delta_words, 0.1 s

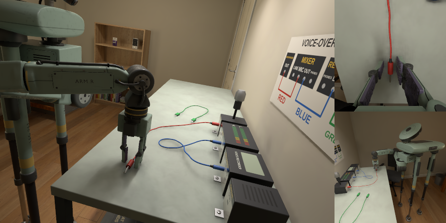R -59 358 500, 0 100 0, 98 0 -20, 32. Base. Camera 381, 5 36 93, 99 -14 0

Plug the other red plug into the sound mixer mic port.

R down 3 tipaway 0
